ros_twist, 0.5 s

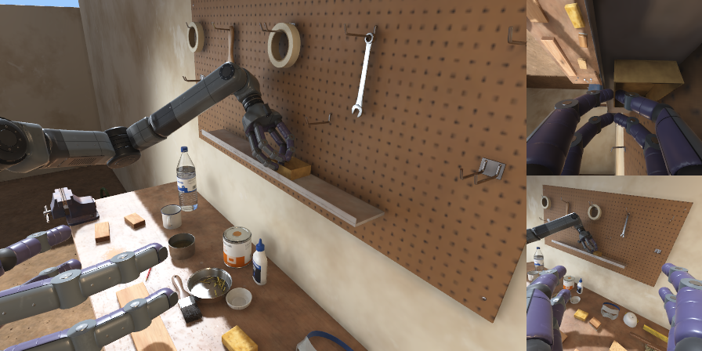R 566 -93 606, 40 91 -7, 89 -37 25, 151, tips 22 -87 176, 22 87 176, -22 87 176, -22 -87 176. L 666 532 492, 53 -52 -67, 70 71 0, 0, tips 22 9 175, 22 -10 176, -22 -9 175, -22 8 175. Camera 778 -335 834, -17 90 -41, 98 19 2

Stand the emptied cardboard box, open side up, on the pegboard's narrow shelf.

right_twist: {linear: {x: 0.000, y: 0.000, z: 0.000}, angular: {x: 0.00, y: 0.00, z: 0.00}}
right_gripper: {position: 0.151}
right_thumb: {thumb_x: 0.000, thumb_y: 0.000, thumb_z: 0.000}
right_index: {index_x: 0.000, index_y: 0.000, index_z: 0.000}
right_middle: {middle_x: 0.000, middle_y: 0.000, middle_z: 0.000}
right_ring: {ring_x: 0.000, ring_y: 0.000, ring_z: 0.000}
left_twist: {linear: {x: -0.001, y: 0.001, z: 0.000}, angular: {x: 0.00, y: 0.00, z: 0.00}}
left_gripper: {position: 0.059}
left_thumb: {thumb_x: 0.000, thumb_y: 0.062, thumb_z: 0.003}
left_index: {index_x: 0.000, index_y: -0.075, index_z: -0.001}
left_middle: {middle_x: 0.000, middle_y: -0.061, middle_z: 0.003}
left_ring: {ring_x: 0.000, ring_y: 0.061, ring_z: 0.003}
